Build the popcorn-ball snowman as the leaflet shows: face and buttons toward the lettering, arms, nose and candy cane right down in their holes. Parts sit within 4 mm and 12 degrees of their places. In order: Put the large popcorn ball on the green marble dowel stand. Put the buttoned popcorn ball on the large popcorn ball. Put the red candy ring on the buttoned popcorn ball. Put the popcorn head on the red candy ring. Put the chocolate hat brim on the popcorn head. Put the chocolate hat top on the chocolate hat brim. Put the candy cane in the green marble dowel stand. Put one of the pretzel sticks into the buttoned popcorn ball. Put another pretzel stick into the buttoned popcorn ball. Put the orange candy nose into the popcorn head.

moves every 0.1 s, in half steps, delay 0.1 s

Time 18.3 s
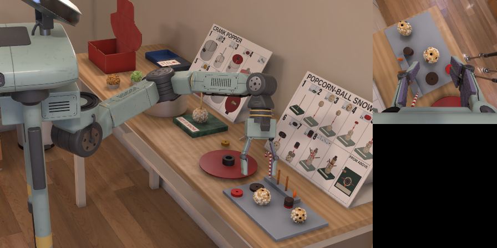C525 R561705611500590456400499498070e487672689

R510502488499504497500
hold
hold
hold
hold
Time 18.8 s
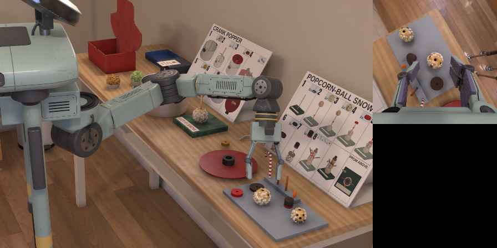C525 R563706608500590456400500502070e491672685

hold
R500528488
R498558477
R498568477
R499556487
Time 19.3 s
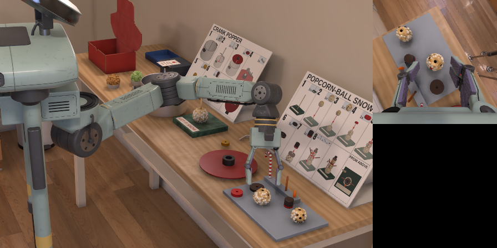C525 R563712606500590456400500501070e491675685

R499532494
hold
hold
R501498503502500501460
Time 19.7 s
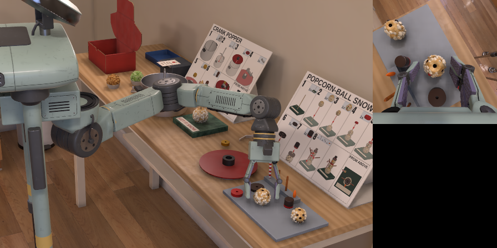C525 R563719604500590456400500501070e492679685

R502500501502500501460
R500500500500500500460
R498500499500500500460
R500500500500500500460
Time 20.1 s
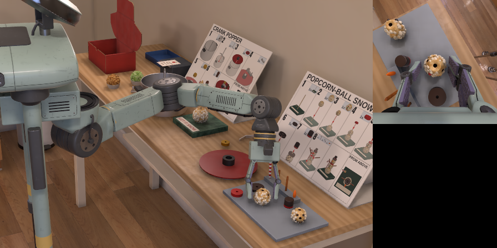C525 R563719604499590456400500501058e492679685

R500500500500500500460
R500500500500500500490
R500500500500500500490
R500500500500500500490
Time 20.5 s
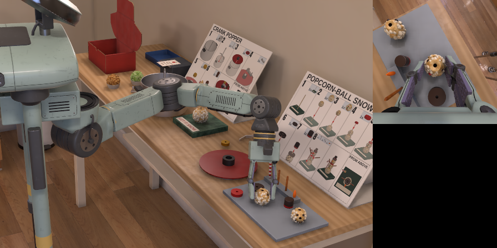C525 R563719604499590456400500501046e492678685

hold
hold
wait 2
R500488500
R501478503500498500500
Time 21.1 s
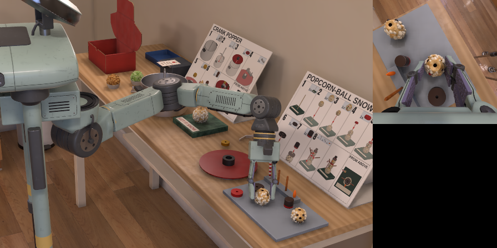C525 R563719604499590456400500501045e492678685

R494470520500490500500
R487472542500480500500
R477468569499468502500
R472464584499458502500
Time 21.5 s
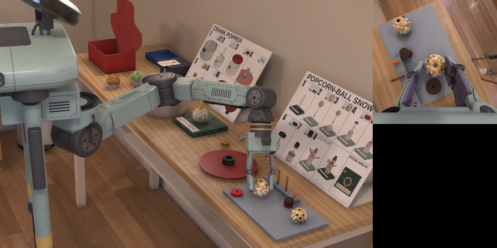C525 R561713610504590457400500491045e488676688

R469462596500450500500e408464557
R469464599500444500500
R468464601500440500500
R469464599499440502500
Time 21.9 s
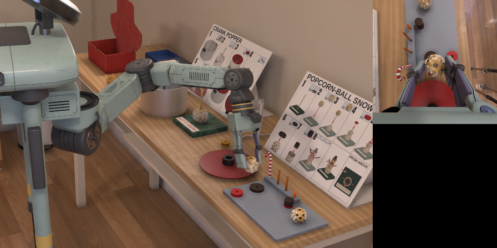C525 R554705631520590461411500454045e469669700

R470464598501438503500
R470466595502436501500
R471468593502434501500
R471468593500436500500
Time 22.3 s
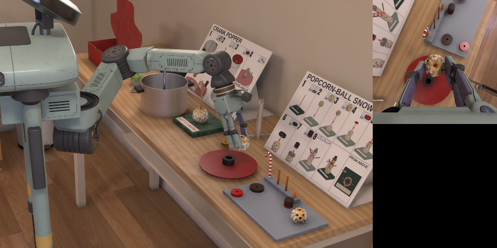C525 R548698651535590474440500420045e449661706

R472468591500436500500
R471470589502436501500e443482499
R471470589502436501500e455492500
R473472590500436500500e464500501
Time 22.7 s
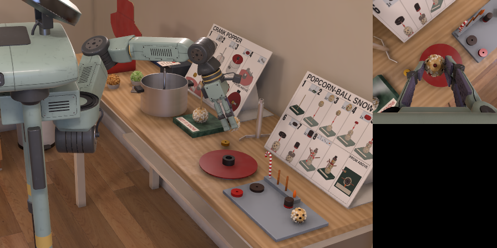C525 R542691670543590492483500401045e434654706

R471470589502436501500e469490497
R471470589502436501500e481500500
R470468590502434501500e485494497
R472470587500434500500e496500500
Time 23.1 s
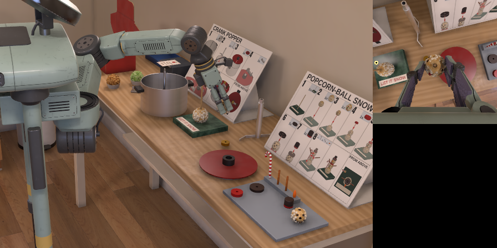C525 R536685689542590513530500405045e427653706

R471468589502436501500e498488496
R468468594501436503500e498480492
R468466598502440501500e502492497
R468466598500446500500e506496499
